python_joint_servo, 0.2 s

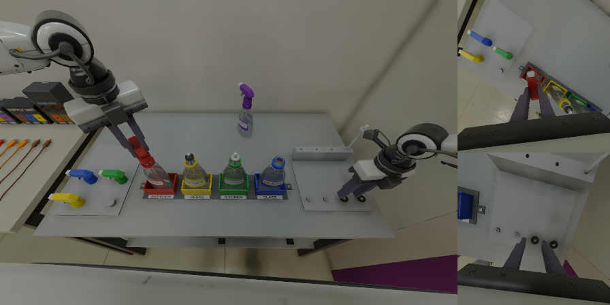R joints 99 70 -124 107 -94 64 -152, 402 -379 806, 0 1 -100, 15 -99 -1, 42. L joints 108 58 -104 113 -81 88 -82, 417 264 972, 0 0 -100, 70 -72 0, 21. Torso joints 362. Base. Head 3 52. Camera 145 4 1324, 61 4 -79, 6 -100 0
right.servo_j([1.731, 1.220, -2.168, 1.859, -1.645, 1.120, -2.651])
right.gripper.move(0.042)
left.servo_j([1.886, 1.016, -1.807, 1.974, -1.407, 1.535, -1.433])
left.gripper.move(0.021)
torso.move(0.362)
base.move(0.000, 0.000, 0.000)
head.move(0.059, 0.907)

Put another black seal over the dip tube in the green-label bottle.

right.servo_j([1.723, 1.216, -2.172, 1.848, -1.650, 1.116, -2.650])
left.servo_j([1.884, 1.018, -1.805, 1.978, -1.408, 1.535, -1.894])
left.gripper.move(0.011)
head.move(0.057, 0.907)
